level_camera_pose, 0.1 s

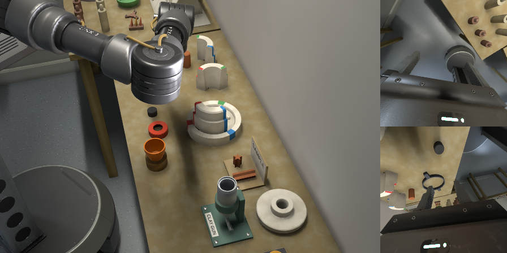R -142 838 1052, -35 85 39, -88 -15 -46, 49. L -657 704 1620, 0 100 0, 75 0 -66, 110. Base. Camera 1745, -3 71 70, 100 4 0
R464710513465585539412485454049 L336676655500600500575500434110 B500500500

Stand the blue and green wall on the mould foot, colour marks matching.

R459711524460585534415480451049
